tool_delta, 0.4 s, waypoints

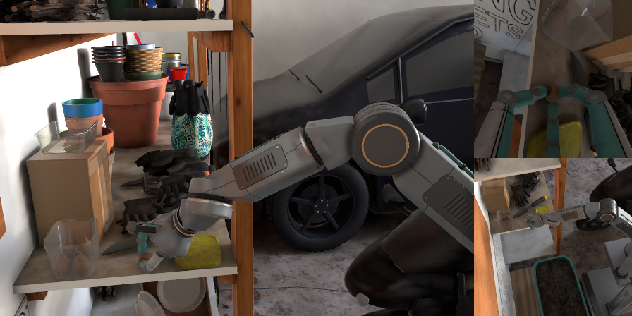R -197 490 872, -58 69 43, 24 -36 90, 23, tips 0 -19 144, 18 9 145, -16 9 145. Camera 516, 0 30 95, 100 2 0

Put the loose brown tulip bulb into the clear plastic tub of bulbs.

R543509473502505497495t500500500i496498498m502499499
